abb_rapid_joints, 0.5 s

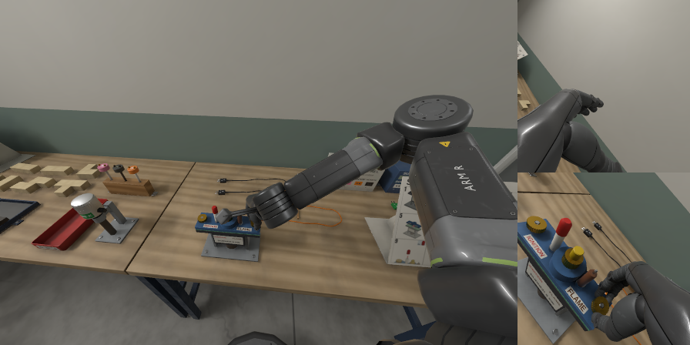R joints 111 33 -120 131 52 -72 108, 394 -96 972, 0 0 -100, 100 0 0, 19, tips 15 29 124, 25 63 125, 5 63 124, -10 43 56, -22 42 51. L joints 25 120 34 141 -113 50 -20, 331 185 1448, 71 -70 -8, -70 -68 -19, 96, tips 15 12 123, 21 -106 124, 4 -106 125, -13 -107 122, -28 -104 102. Torso joints 326. Base. Head -15 38. Camera 82 -22 1429, 75 -20 -63, -26 -97 1
T_ROB_R: MoveAbsJ [110.7,33.2,-119.6,130.9,51.6,-72.5,107.8], vmax, fine, tool0;
T_ROB_R: g_MoveTo 19.1;
T_ROB_R: Set_thumb [14.8,29.1,123.8];
T_ROB_R: Set_index [24.6,63.0,124.6];
T_ROB_R: Set_middle [5.0,63.4,124.4];
T_ROB_R: Set_ring [-10.1,42.6,55.8];
T_ROB_R: Set_little [-22.1,42.1,50.8];
T_ROB_L: MoveAbsJ [24.9,119.7,33.7,140.9,-113.4,50.1,-19.7], vmax, fine, tool0;
T_ROB_L: g_MoveTo 96.0;
T_ROB_L: Set_thumb [15.1,12.0,123.1];
T_ROB_L: Set_index [21.1,-105.6,124.2];
T_ROB_L: Set_middle [4.0,-106.2,125.3];
T_ROB_L: Set_ring [-12.5,-106.9,121.5];
T_ROB_L: Set_little [-28.1,-104.4,102.2];
Set_torso [325.5];
Set_base [0.0,0.0,0.0];
Set_head [-15.0,37.9];

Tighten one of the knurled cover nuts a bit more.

T_ROB_R: MoveAbsJ [109.3,29.3,-117.2,129.3,55.8,-81.3,118.3], vmax, fine, tool0;
T_ROB_R: g_MoveTo 4.1;
T_ROB_R: Set_thumb [19.2,61.7,109.9];
T_ROB_R: Set_index [21.6,47.4,118.7];
T_ROB_R: Set_middle [5.1,49.0,118.0];
T_ROB_R: Set_ring [-10.7,42.2,56.4];
T_ROB_R: Set_little [-21.5,41.7,51.0];
T_ROB_L: MoveAbsJ [24.8,119.7,33.7,140.9,-113.5,50.1,-19.6], vmax, fine, tool0;
